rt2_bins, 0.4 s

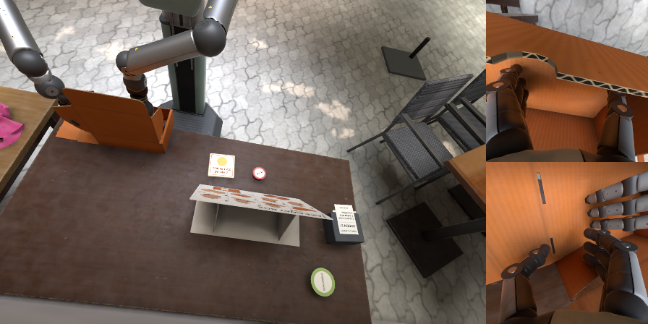R 555 -168 41, -2 40 -91, -3 91 40, 53, tips 0 -37 145, 23 34 146, 0 34 146, -23 34 146. L 493 -29 19, 17 1 -99, -20 98 -3, 126, tips 0 76 145, 23 -75 146, 0 -74 147, -23 -74 147. Base. Camera 1052 326 883, -48 9 -87, -12 98 16

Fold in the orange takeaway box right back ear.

0 134 130 128 128 128 128 148 128 128 128 128 128 128 128 128 128 128 129 129 128 128 128 128 128 128 17 128 127 128 128 129 129 128 128 128 128 128 128 128 128 128
